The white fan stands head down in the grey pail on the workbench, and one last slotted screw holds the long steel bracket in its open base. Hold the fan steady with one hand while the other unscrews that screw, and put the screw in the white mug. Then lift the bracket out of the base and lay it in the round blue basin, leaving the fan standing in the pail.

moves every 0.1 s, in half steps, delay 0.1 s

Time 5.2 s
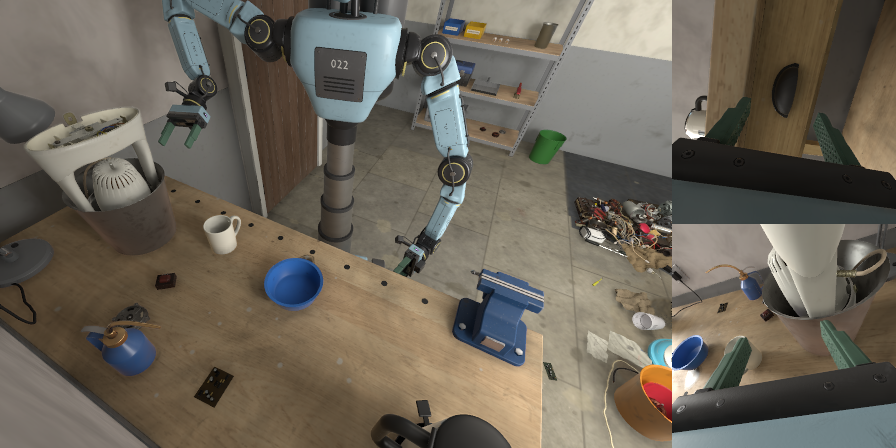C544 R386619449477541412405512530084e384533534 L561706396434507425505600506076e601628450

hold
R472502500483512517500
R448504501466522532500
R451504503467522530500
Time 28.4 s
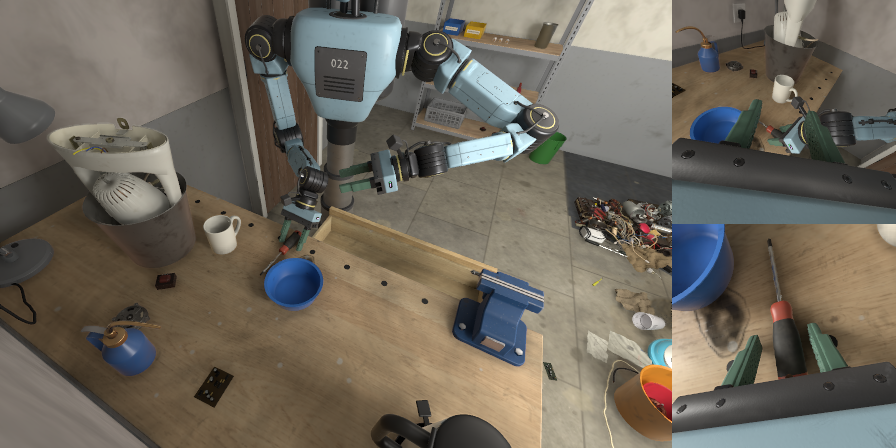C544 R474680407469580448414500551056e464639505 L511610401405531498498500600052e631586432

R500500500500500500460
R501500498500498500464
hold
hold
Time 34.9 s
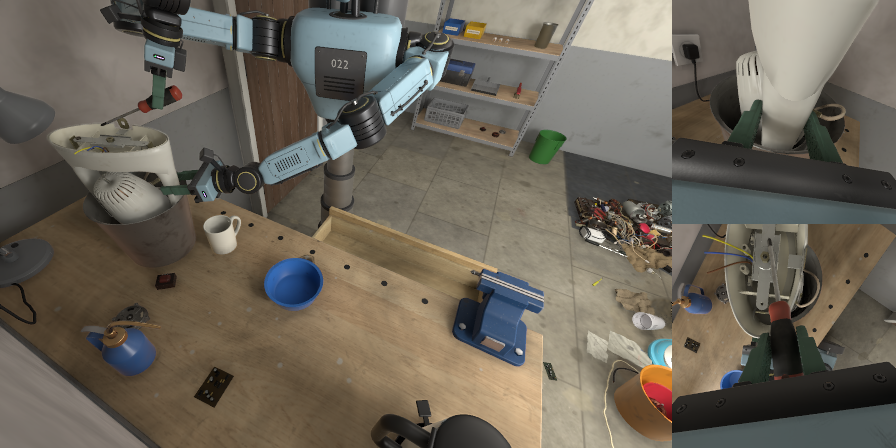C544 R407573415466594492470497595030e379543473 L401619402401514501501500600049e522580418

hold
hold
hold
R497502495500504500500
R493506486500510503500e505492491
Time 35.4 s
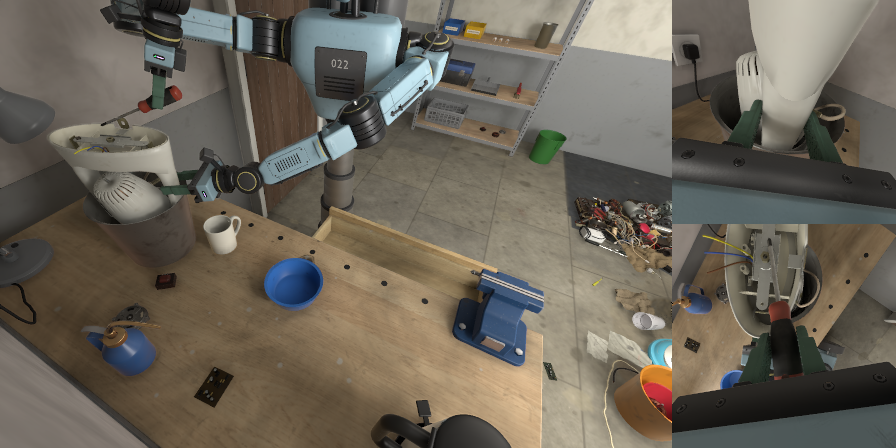C544 R407573414466594492471497596030e379543472 L401619402401514500501500600049e522580418

R489512478499516507500e510484485
R486514473498522509500e512480482
R483516468496526507500e516480477
R481518466496526507500e518480476
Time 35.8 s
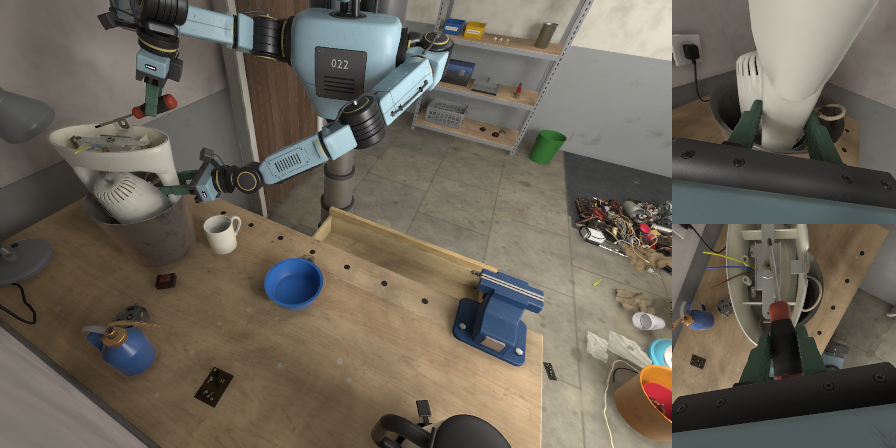C544 R404576409460592498486497599030e382539468 L401619402401514500500500600049e522580418

R483518470499522507500e518482476
R484514476498518506500e515482482
R483512483499512504500e510484490
R483510489497508503500e505490497
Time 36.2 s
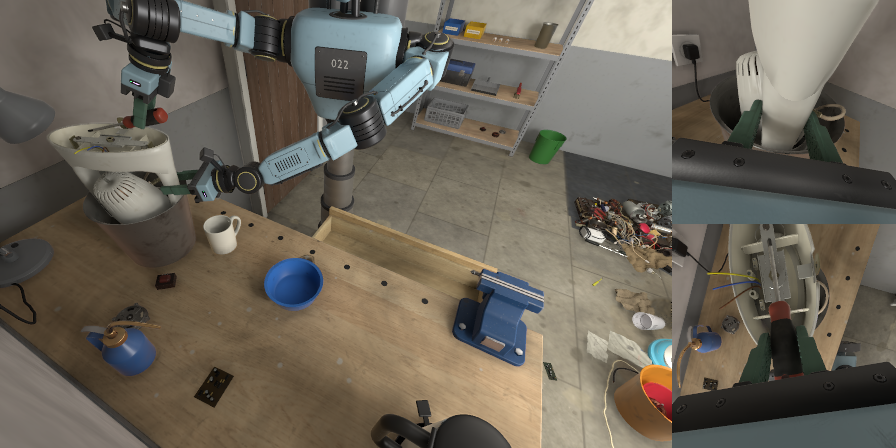C544 R400579404456590503500497600030e385535464 L401619402401514500500500600049e522580418

R483510496499504502500e500494503
R483510499e498496506
R487506500e499496504
hold
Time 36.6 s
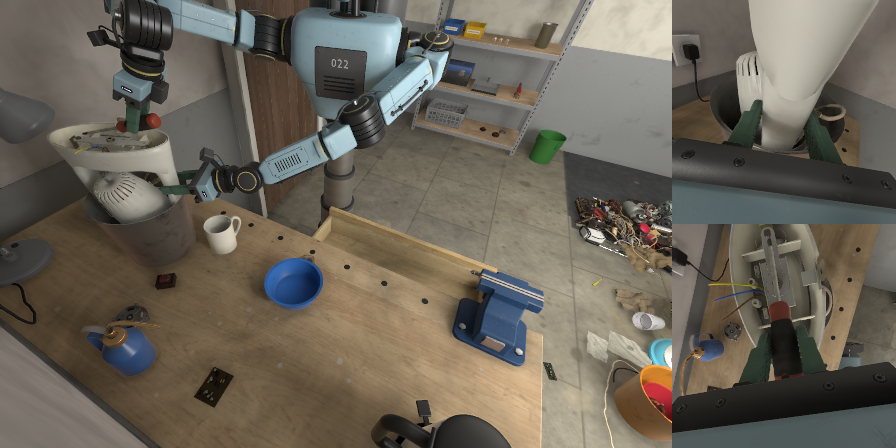C544 R397581403456590503502498600030e385534465 L401619402401514500500500600049e522580418

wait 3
R497502500
R494502501
R494504501
R494504501
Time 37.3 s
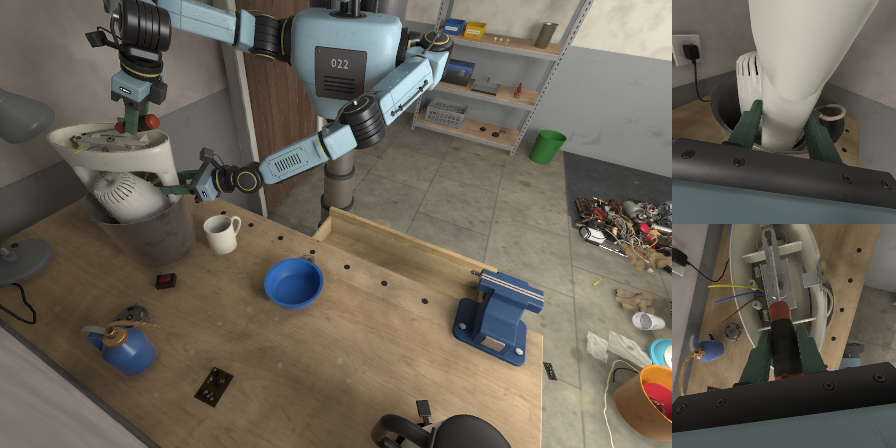C544 R397582403456590503502498600030e385534466 L401619402401514500500500600049e522580418

R494504501
R493502499
R493502499
R494502501
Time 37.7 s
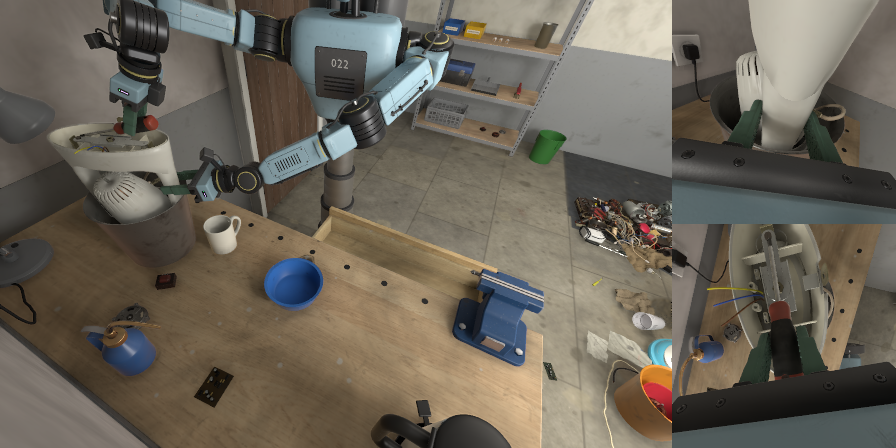C544 R395582403456590503502497600030e384535466 L401619402401514500500500600049e522580418

R494502501
R500500500 L500500500
hold
hold
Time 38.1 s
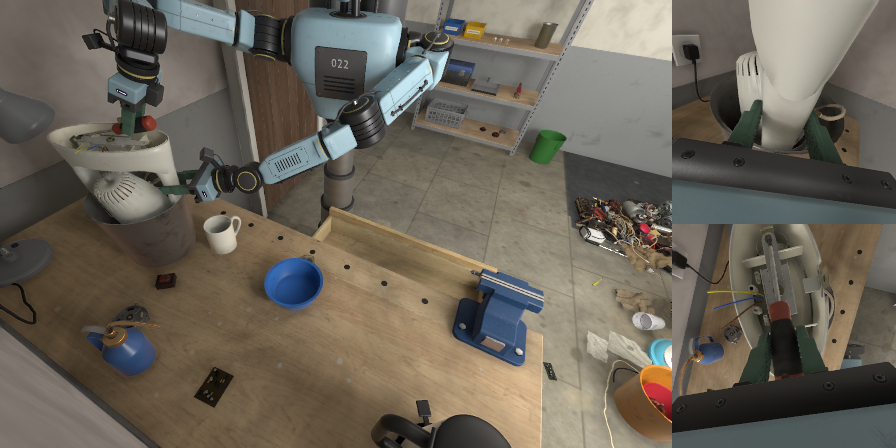C544 R395583403456590503502497600030e384535466 L401619402401514500500501600049e522580418

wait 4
R498502499
R495504496
R497504495
R497504495
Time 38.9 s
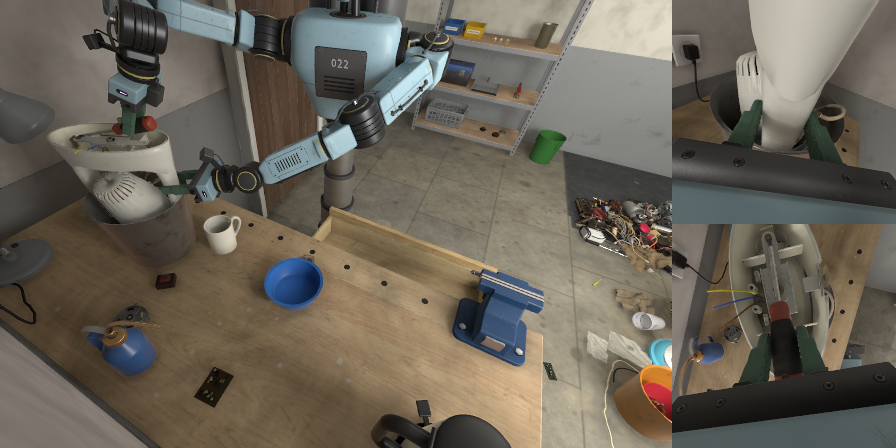C544 R395583403455589504503497600030e384535466 L401619402401514500500500600049e522580418

hold
R499502502
R498502506
R498502506
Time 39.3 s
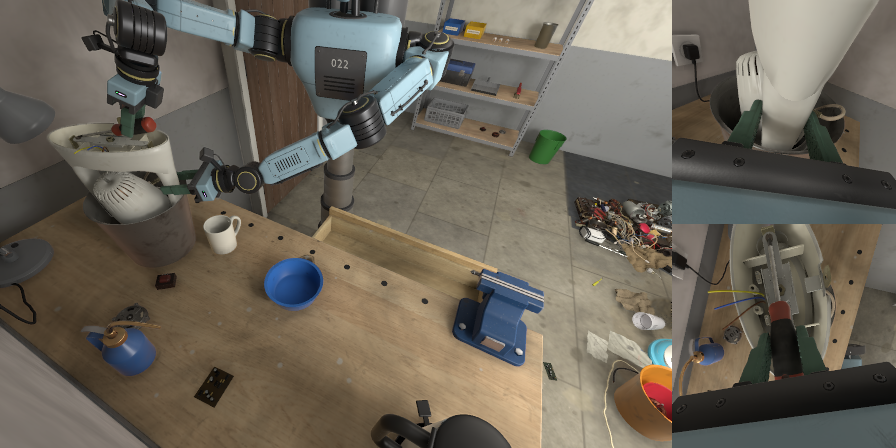C544 R395583402455589503502498600030e384535466 L401619402401514500500500600049e522580418

R497502503
R498504499501502498500
hold
hold
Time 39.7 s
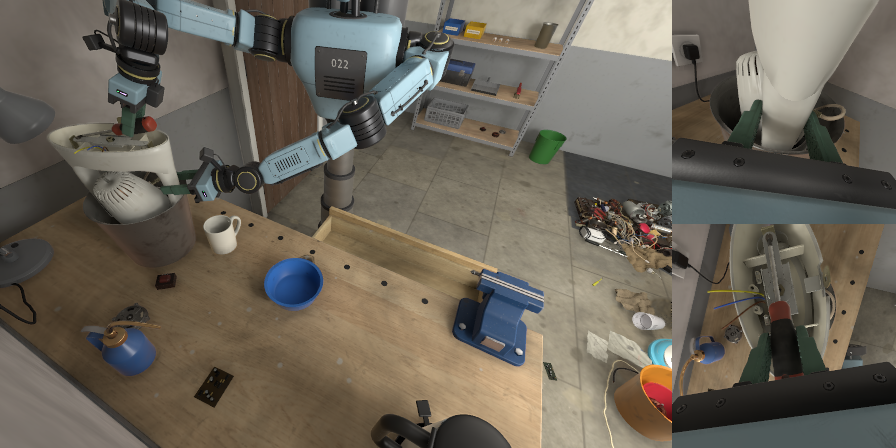C544 R395583403455589503502498600030e384535466 L401619402401514500500500600049e522580418

R497504500
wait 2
R497504503501498498500
R498504506501494498500
R498502512500490497500
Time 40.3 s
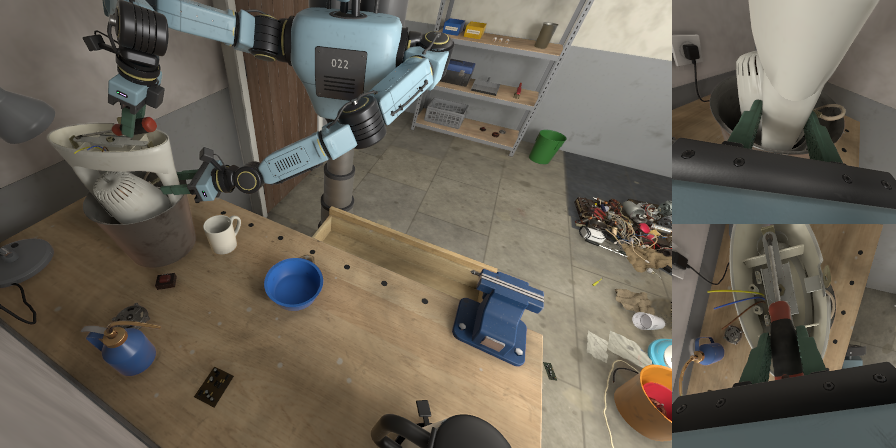C544 R395583403455589503501498600030e384535466 L401619402401514500500500600049e522580418

R497502516500488497500
R497502516503486497500
R497502516504486498500
R497504513504488498500
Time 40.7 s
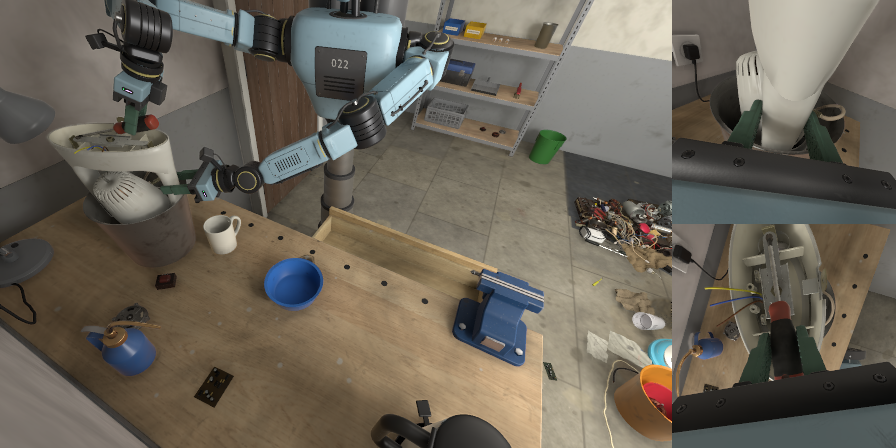C544 R395583405455589498494499600030e382536471 L401619403401514500500500600049e522580418

R498504512504490498500
hold
hold
hold
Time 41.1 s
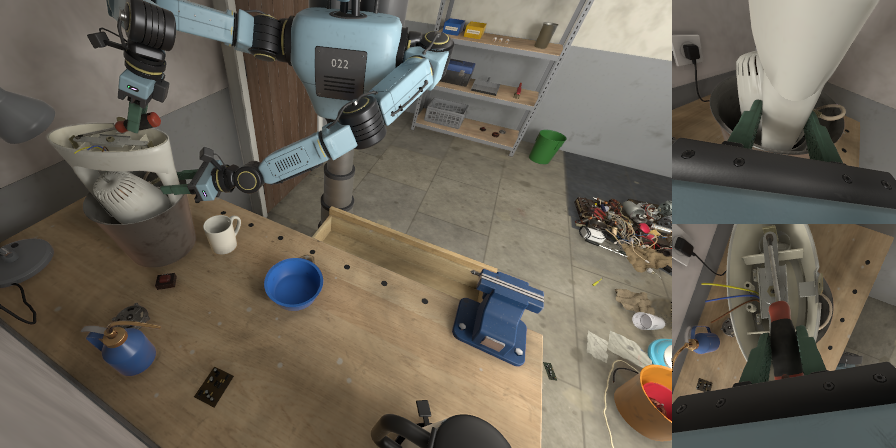C544 R395583407455589496488498599030e381537472 L401619403401514500500500600049e522580418

R498502506503496497500
R497502510503492497500
R494502516501488496500
R495502519500484497500
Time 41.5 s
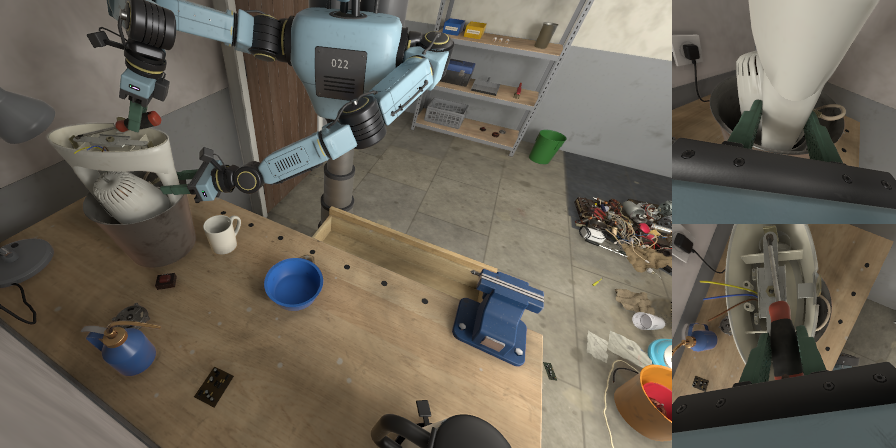C544 R394583408455589495484498599030e380538475 L401619402401514500500500600049e522580418

R496504517501486498500
R498502512503490497500
R498502506
hold
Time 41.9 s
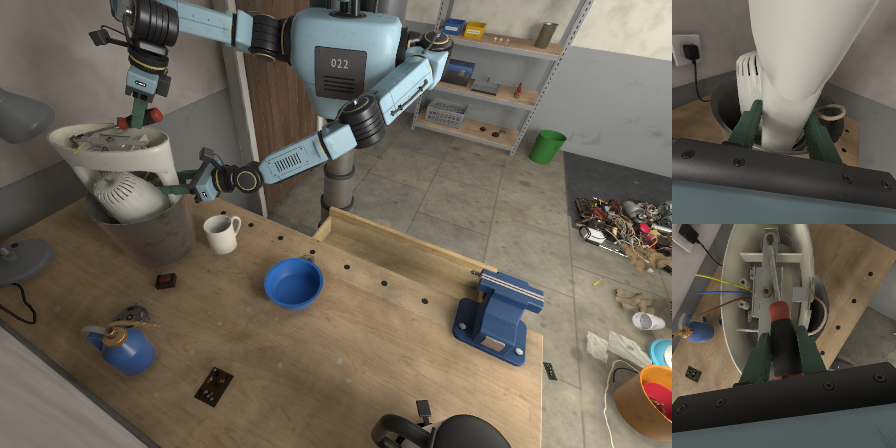C544 R394583411456589491475498597030e378539479 L401619402401514500500500600049e522580418

hold
R501498498
R503492497500504497500
R504492493498508499500
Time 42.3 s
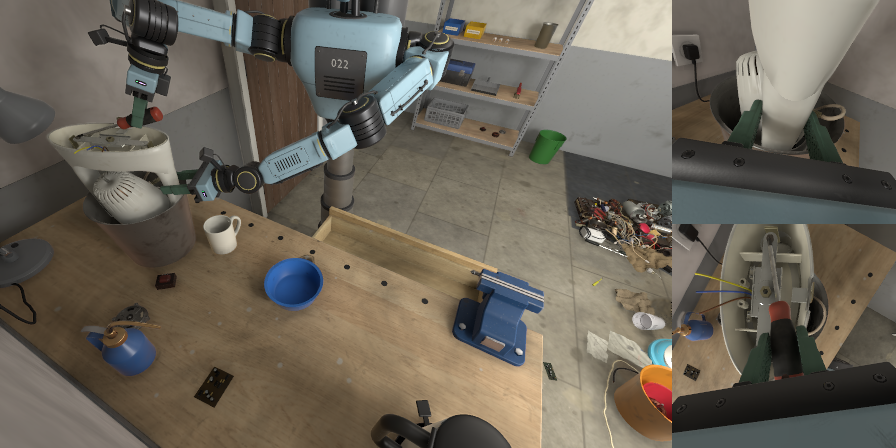C544 R394583411457590491475497597030e378539478 L401619402401514500500500600049e522580418

R502496488497512500500
R501502483496516502500
R502502478493518502500
R502504476492520504500
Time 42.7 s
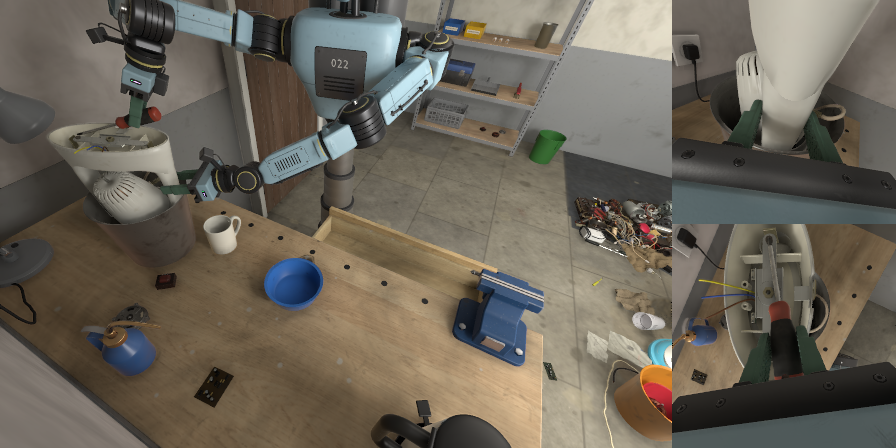C544 R394582409456590493485500599030e380538474 L401619402401514500500500600049e522580418

R502504476492520504500e513488475
R501504480493518502500
R501502486494514501500
R500502490496510502500
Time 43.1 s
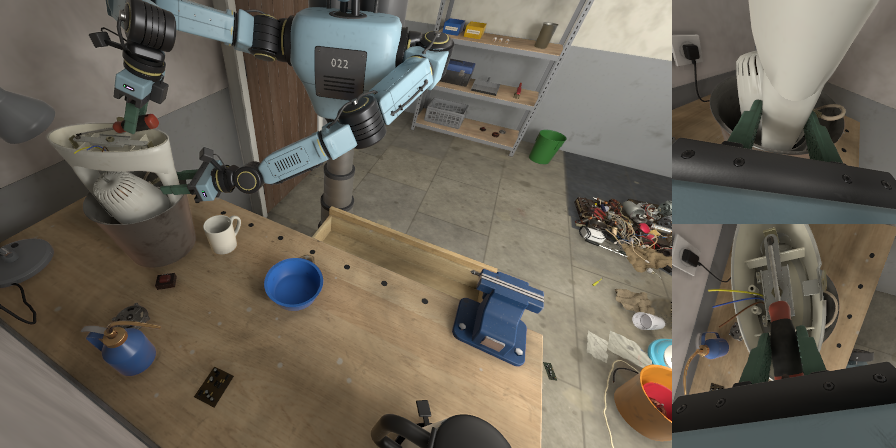C544 R395583404454588495499505600030e382536470 L401619402401514500500500600049e522580418

R501502493499508502500
R499504494500506500500
R499504494500504500500
hold
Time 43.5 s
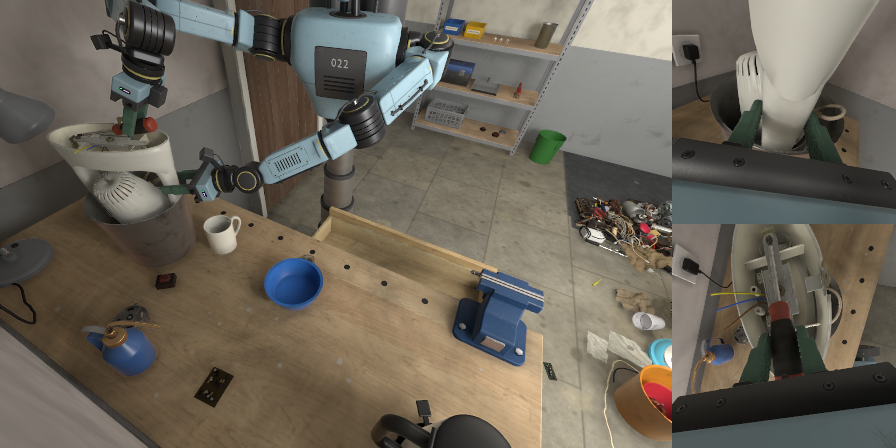C544 R395584403453588497504506600030e383536468 L401619402401514500500500600049e522580418

hold
hold
R500502497
R498504496
hold
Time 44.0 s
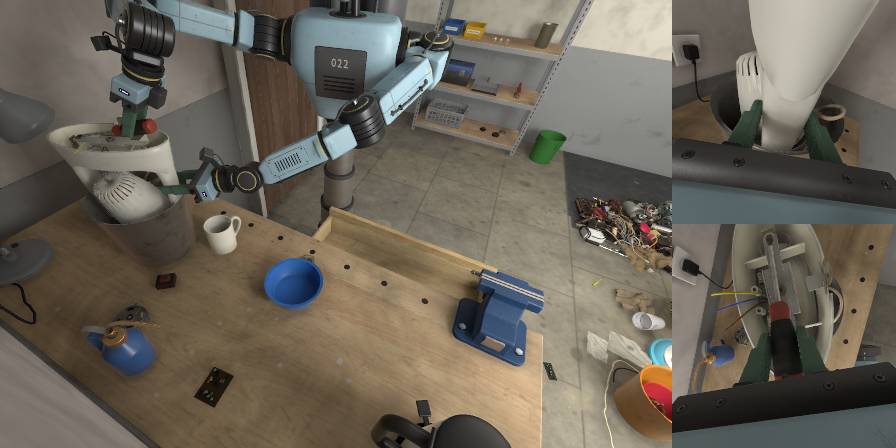C544 R395584402453588497505506600030e383536467 L401619402401514500501500600049e522580418

R500502500
R500500503
R501500506
R500500503
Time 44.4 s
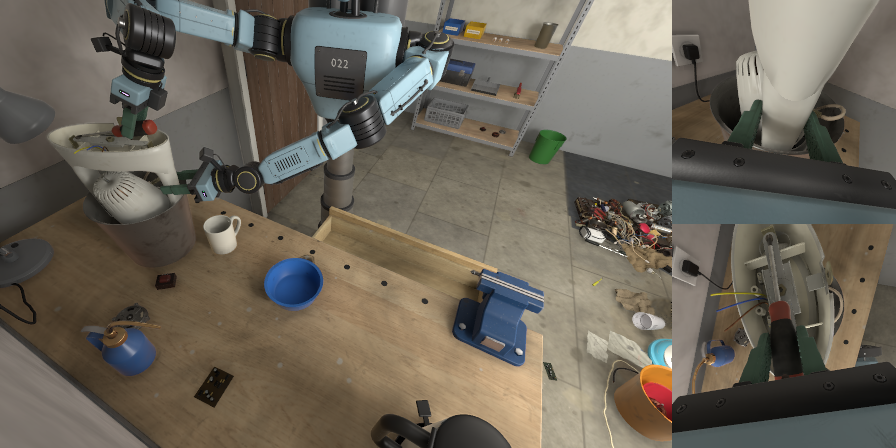C544 R395584402452588497504506600030e383536468 L401619402401514500500500600049e522580418

R500502500
R500504497
R498506499501502498500
R498506499
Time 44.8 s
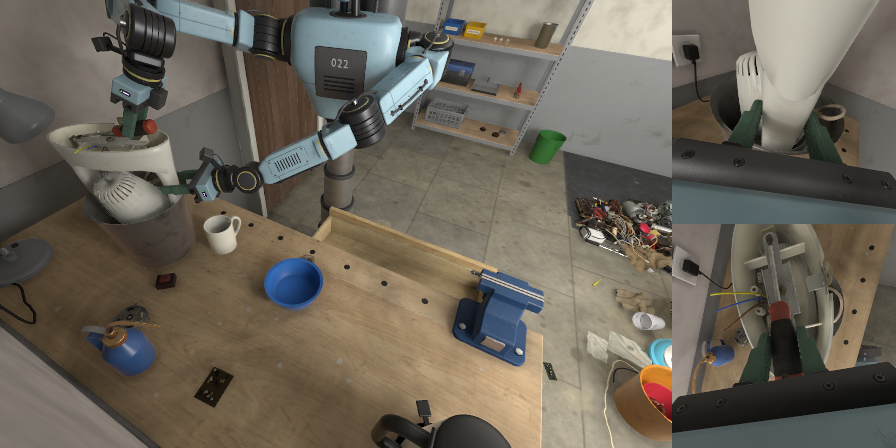C544 R395584402452588497505506600030e383536467 L401619402401514500501500600049e522580418

hold
hold
R499504504500498497500
R499504507500494497500
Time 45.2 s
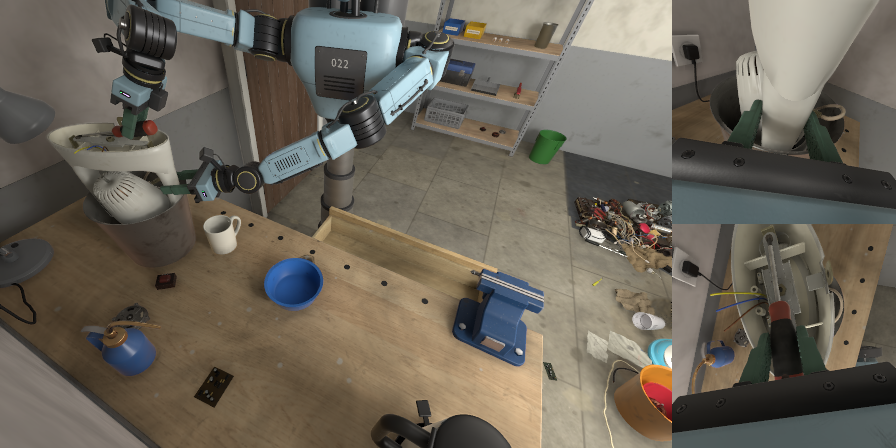C544 R395584403451587497504506600030e383536467 L401619402401514500501500600049e522580418

R498504512501490496500
R499502514501488496500
R499502514500488497500
R499502514500488497500
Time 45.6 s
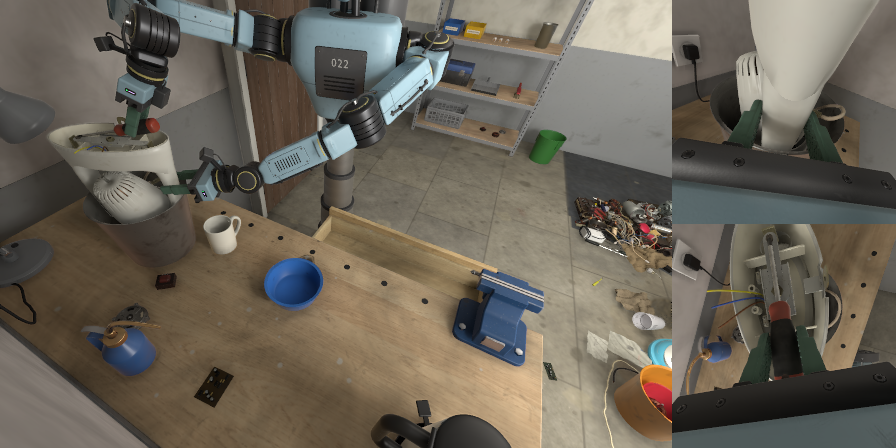C544 R395584405452587493497506600030e381537471 L401619402401514500500500600049e522580418

R498502512501490496500
R498502509504492495500
R498504506505494497500
R499504504
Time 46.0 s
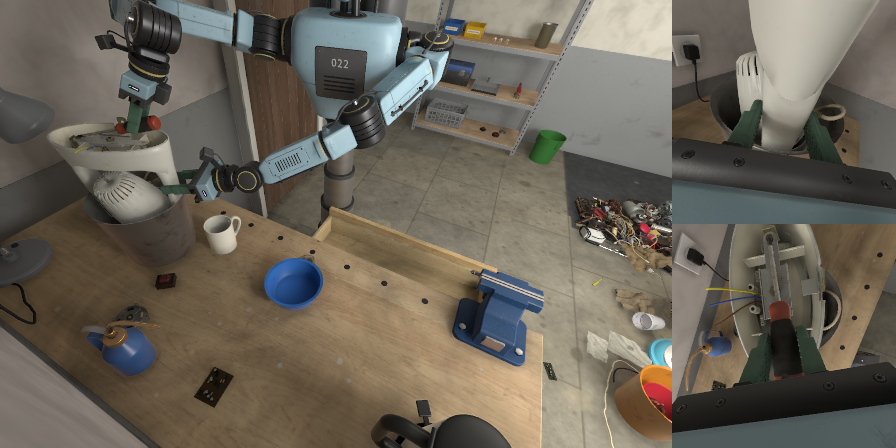C544 R394584406453588490493507599030e380538474 L401619403401514500500500600049e522580418

R499504504504496498500
hold
hold
R498502506504494498500
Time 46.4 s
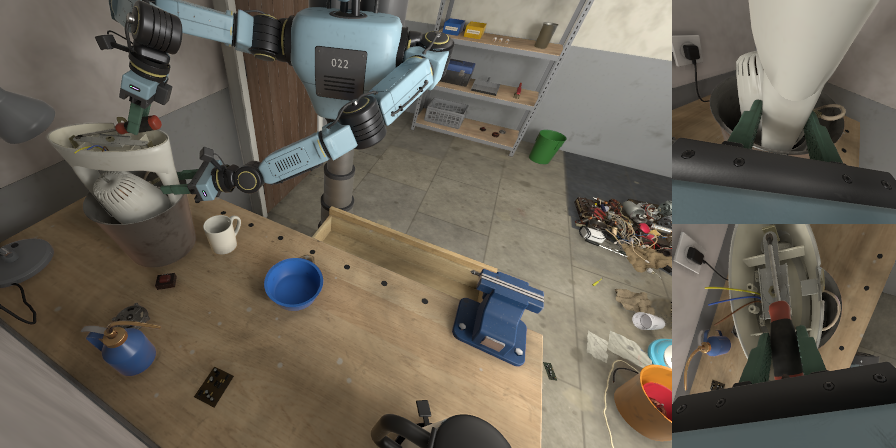C544 R394584407453588490492507599030e380538474 L401619403401514500500500600049e522580418

R497502510504490498500
R496502517504484498500
R495502522504480498500
R494502526504476498500
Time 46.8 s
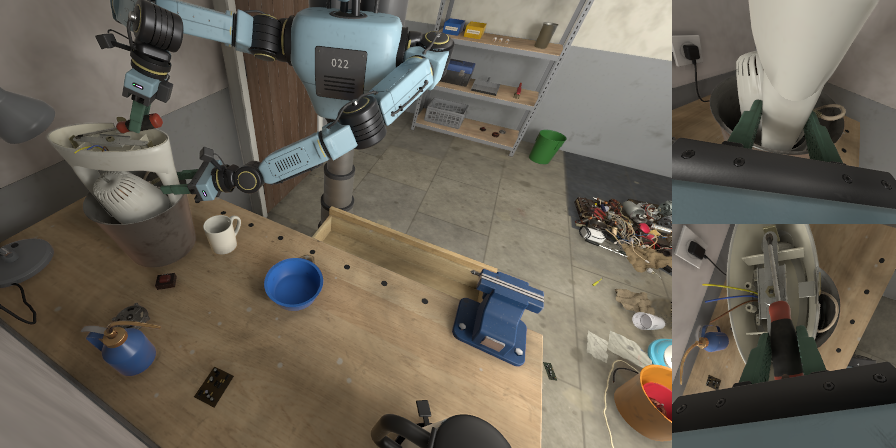C544 R394584409454588486483507598030e378540479 L401619403401514500500500600049e522580418

R491500526504474495500
R491496524505478494500
R490494518506482492500
R493494512506486492500
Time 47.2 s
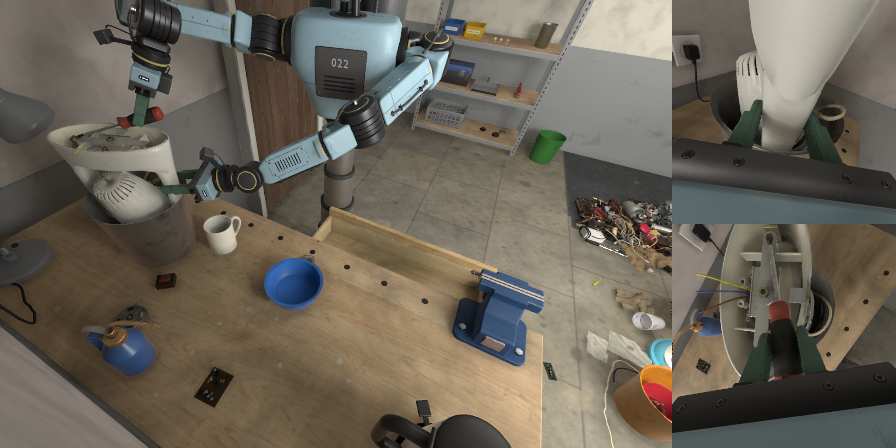C544 R393583414460589480468507595030e375543487 L401619403401514500500500600049e522580418

R494496508505490494500
hold
hold
hold
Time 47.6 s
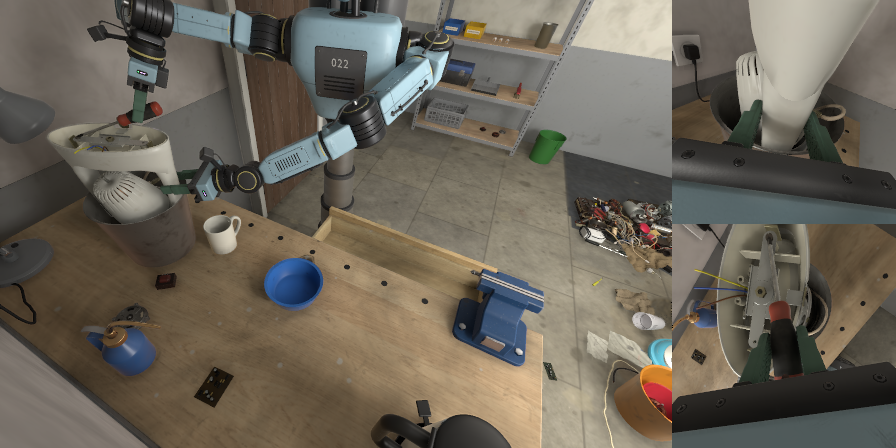C544 R392582415463591480465506593030e374544489 L401619403401514500500500600049e522580418

R497502503501496498500
R495502509503492497500
R493502512504486495500
R490500515505482494500
R487494515506482489500
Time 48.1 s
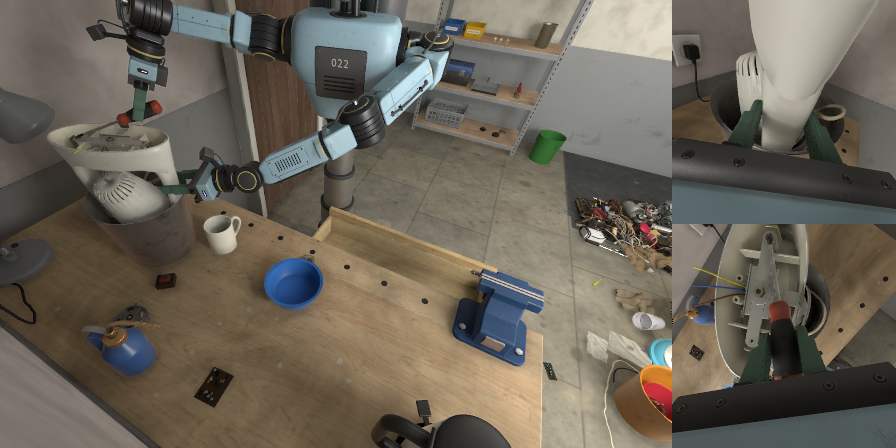C544 R391582417465591478458506591030e373546493 L401619403401514500500500600049e522580418

R486490514509482486500
R484490513509482486500
R483492514509480489500
R484496516506482492500
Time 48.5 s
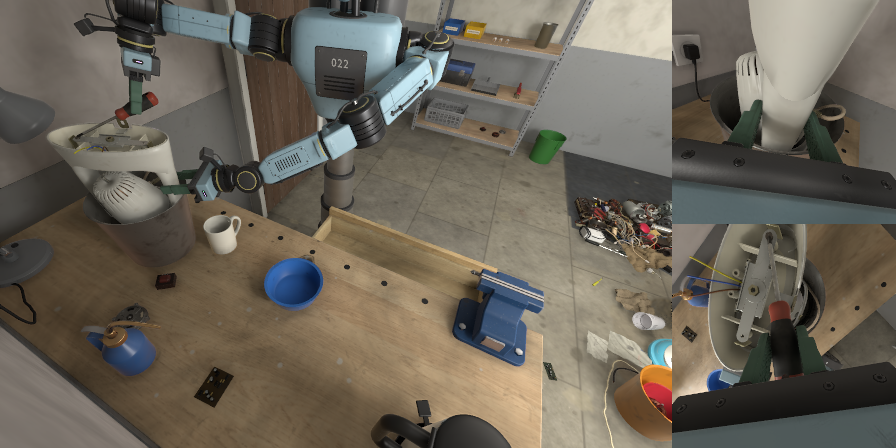C544 R389580421475594478447506584030e373548498 L401619403401514500500500600049e521580418

R487500513504484495500
R490502510504488498500
R492502506504492498500
R495502503501496498500
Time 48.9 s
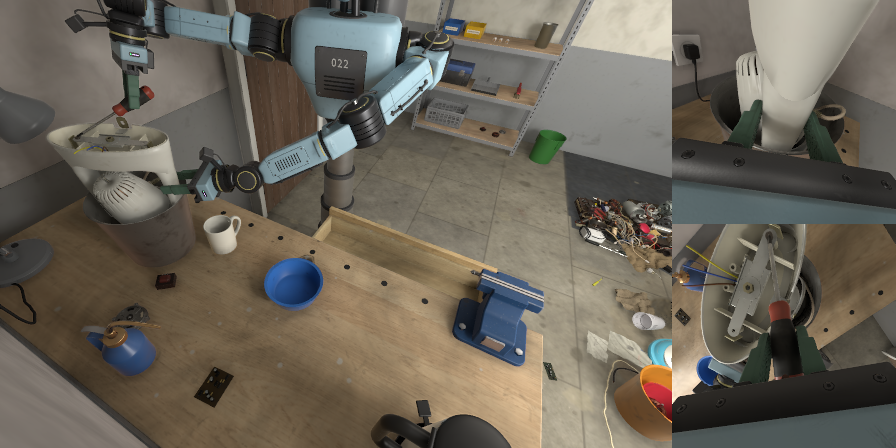C544 R386579424480595477438506578030e372551502 L401619403401514500500500600049e522580418

R497504500501498498500
hold
hold
R498498499 L501502498500500500535
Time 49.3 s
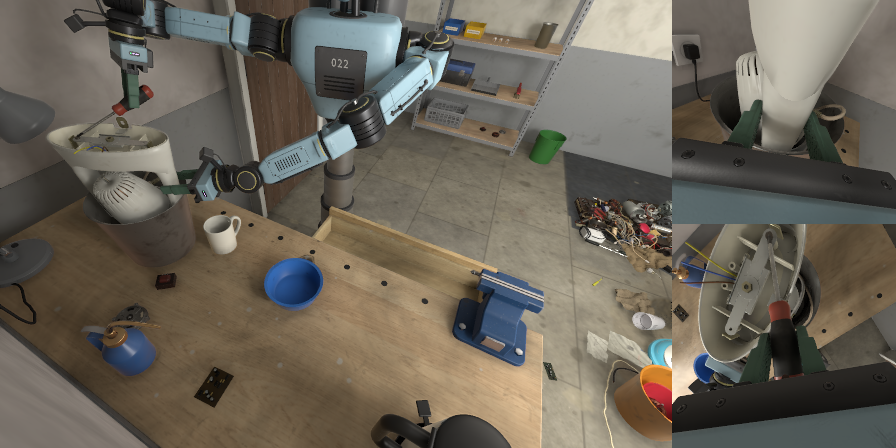C544 R386579424480595476437506577030e372551502 L401619402401514500500500600049e522580418

R498492499500500500500 L503502500
R500488500499500502500 L503500500
R501484498 L503498503
R504482498495500506500 L503496503
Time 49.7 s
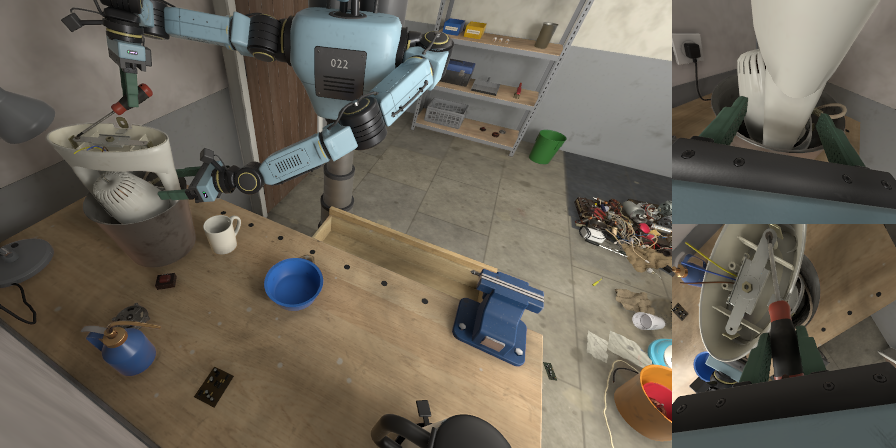C544 R386578424482596478437506577030e372550502 L401619402401514500500500600084e523580417

R511482496492498509500 L507498501
R523488488489494514500 L518496500
R537496474486490517500 L531496500
R559510460483486520500e503480474 L552492499
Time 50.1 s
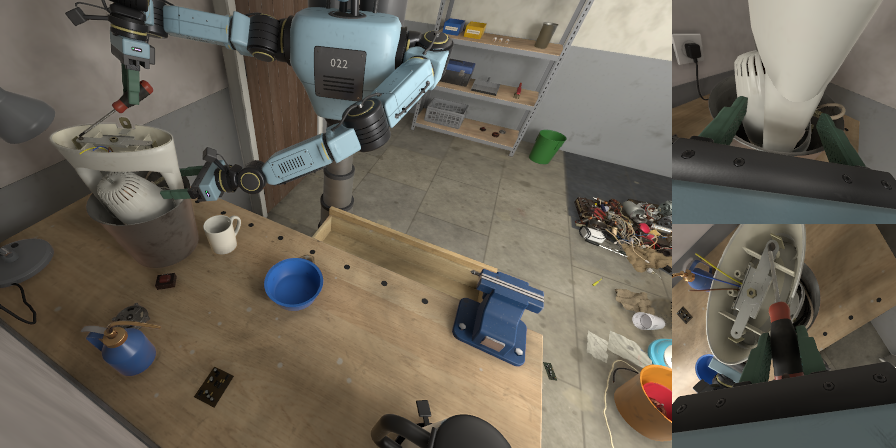C544 R390576421475592471434505575030e373549500 L405618402401514500500500600084e527581414

R574520452481486520500e508470460 L572490500
R582516454479490516500 L585488501
R588512459478496511500 L590488504500502500500e616590498
R593514463478500505500 L596486504500502497500e614600519
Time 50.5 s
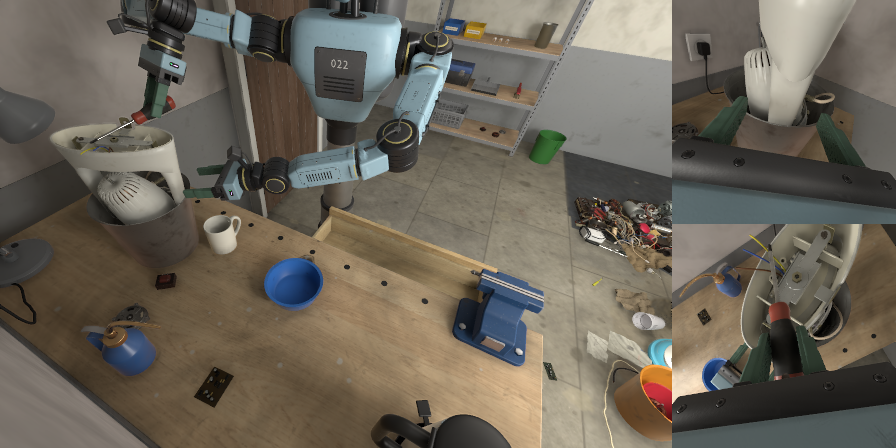C544 R407579411465583456429507570030e375542489 L422616402401515500500500600084e549594409

R598522467479502501500 L604488500498500496500e611576522
R595538470483502499500 L609490497498498496500e609538512
R588560472486502499500 L611492498499500494500e608510504
R572580479491498498500 L608492498499500494500e605492501
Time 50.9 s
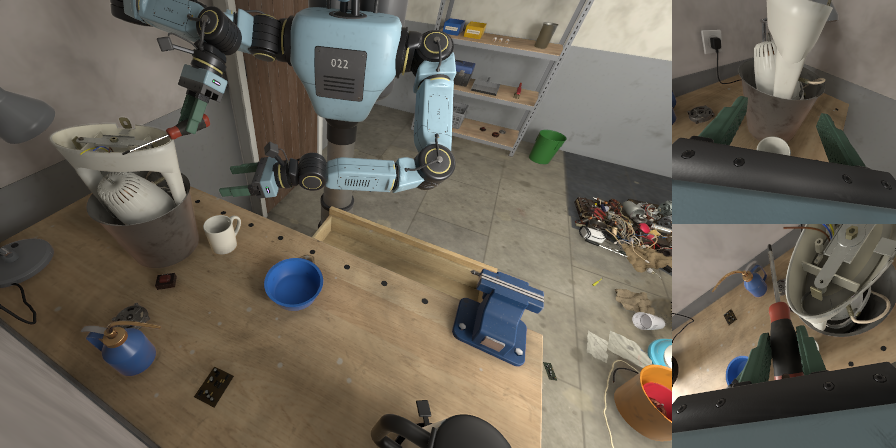C544 R427587404464576447430515570030e382536469 L446615402402519499500501600084e573605413

R558592486494496498500 L607492500501500496500e604480500
R549602491497496497500 L605494501502500494500e605468501
R545604493501494498500 L607494500501500493500e604458506
R545602496506496499500 L608492498501498493500e603446510
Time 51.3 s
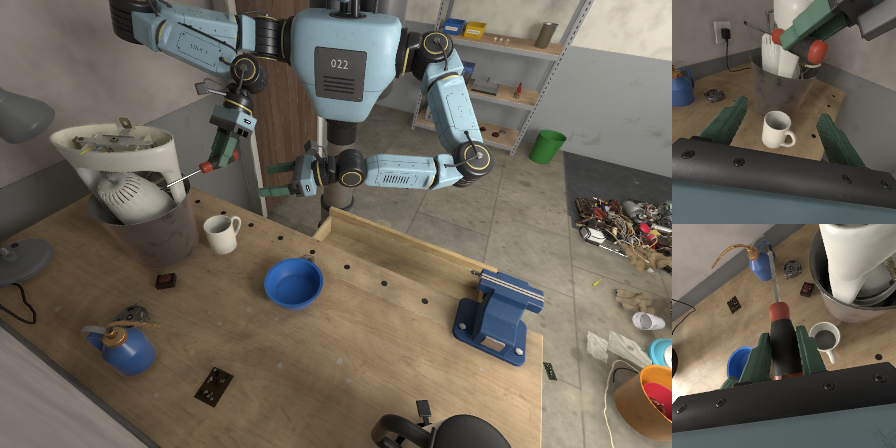C544 R438608402466575444428517567030e389544454 L469613401403524499499501600084e596600414

R548602501508498499500 L609492500e601438516
R552602507513498500500 L609494500501500496500e598440526
R554602511516500500500 L609494497501500493500
R554600513517500498500 L602492496501500493500
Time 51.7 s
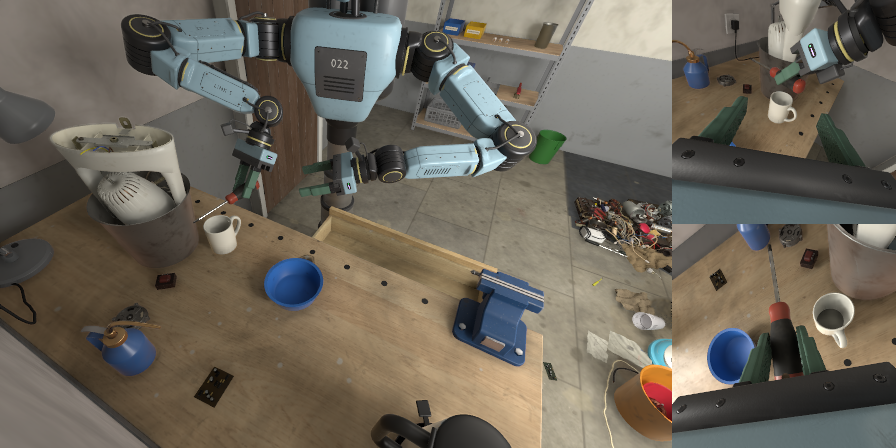C544 R448631402466580451427511568030e401556440 L493612401404528498498501600084e618589420

R555598515517500498500 L593494497501500496500
R559594513513494503500e569562458 L574496499501500496500
R566590511508486506500e576562462 L552498499
R568582509502480507500e574560470 L530498499
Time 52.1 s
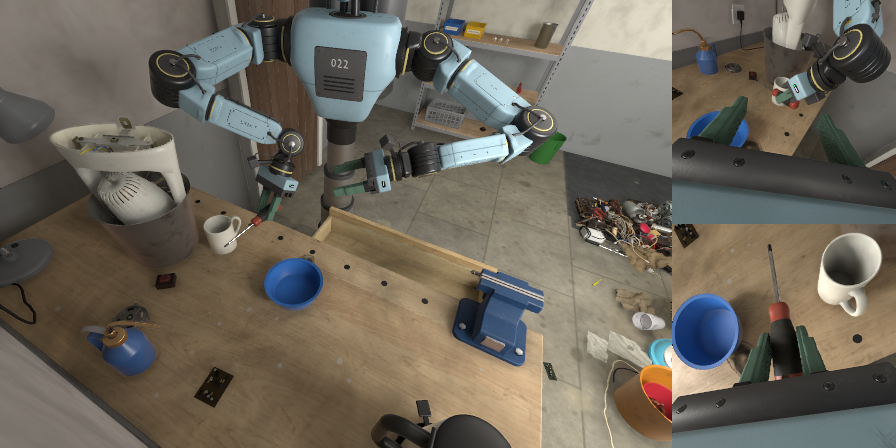C544 R461651405466584457424503565030e415570431 L509610401405531498498501600084e630585431

R564574511498476506500e564562483 L511500499
R550562508496480505500e544564497
R535550505497486503500e526556506 L498500499
R519542503499492502500e519538505
